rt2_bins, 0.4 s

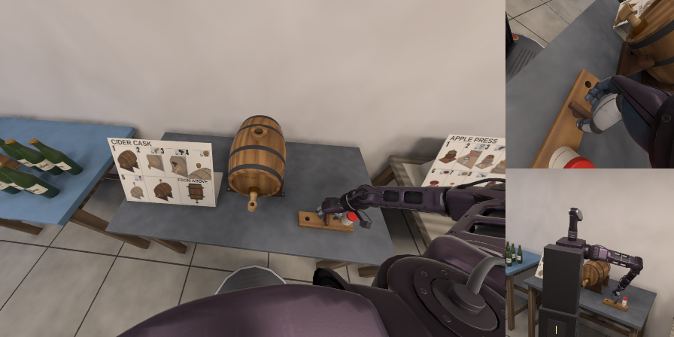R 314 -351 67, -9 -19 -98, 41 89 -21, 36, tips 13 15 104, 20 64 105, 5 64 105, -8 34 56, -18 33 50. Base. Camera 123 -15 734, 58 -9 -81, -15 -99 0

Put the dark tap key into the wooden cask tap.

0 128 128 120 128 128 128 140 128 128 128 128 128 128 128 128 128 128 128 128 128 128 128 128 128 128
